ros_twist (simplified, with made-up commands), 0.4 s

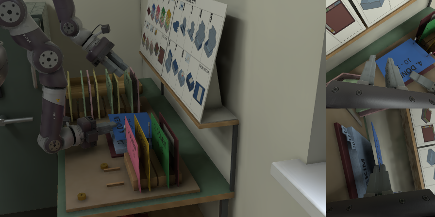R 475 -42 835, 92 40 -5, 6 -3 100, 1. L 528 30 1014, 70 -21 -68, -57 -73 -37, 24. Base. Camera 374 -1288 1391, 21 91 -37, 97 -23 -2

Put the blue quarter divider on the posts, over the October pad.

right_twist: {linear: {x: 0.000, y: 0.000, z: -0.030}, angular: {x: 0.02, y: 0.07, z: 0.00}}
right_gripper: {position: 0.000}
left_twist: {linear: {x: 0.000, y: 0.000, z: 0.000}, angular: {x: 0.00, y: 0.00, z: 0.00}}
left_gripper: {position: 0.024}
cmd_vel: {linear: {x: 0.000, y: 0.000}, angular: {z: 0.000}}
